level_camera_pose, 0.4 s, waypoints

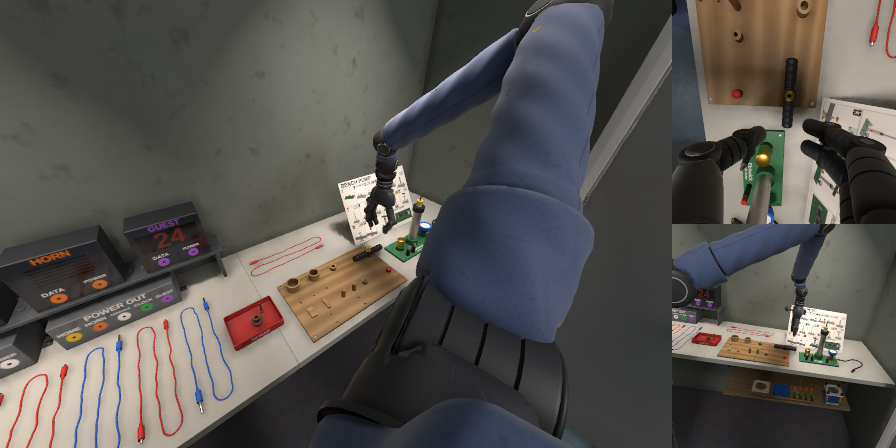R 179 552 822, 0 100 1, -57 -1 82, 46, tips 0 -35 177, 15 33 178, -15 34 178. Base. Head -57 33. Camera 701, 0 55 83, 100 0 0
R545638456500600501443499582046t500500500i500500500m500500500 B500500500 E500500

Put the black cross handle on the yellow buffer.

R535655451500600501444499583045m500499500
